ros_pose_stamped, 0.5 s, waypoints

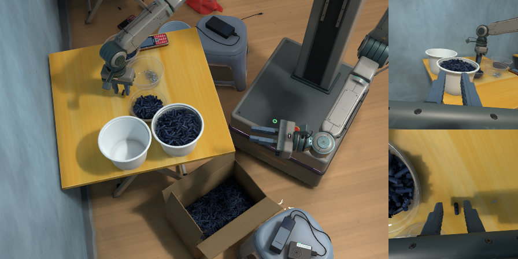R 511 -543 36, -1 0 -100, 35 -94 0, 32. L 505 -12 182, 34 -94 0, -94 -34 0, 24. Camera 1253 252 1480, -44 -28 -85, -53 85 -1
right_pose: {position: {x: 0.5106, y: -0.5431, z: 0.0362}, orientation: {x: -0.984, y: -0.180, z: 0.003, w: 0.001}}
right_gripper: {position: 0.0320}
left_pose: {position: {x: 0.5054, y: -0.0115, z: 0.1818}, orientation: {x: 0.581, y: -0.406, z: 0.579, w: 0.404}}
left_gripper: {position: 0.0236}

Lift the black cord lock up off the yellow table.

right_pose: {position: {x: 0.5166, y: -0.5457, z: 0.0118}, orientation: {x: -0.984, y: -0.176, z: -0.001, w: -0.002}}
right_gripper: {position: 0.0240}
left_pose: {position: {x: 0.5055, y: -0.0117, z: 0.1818}, orientation: {x: 0.581, y: -0.406, z: 0.579, w: 0.404}}
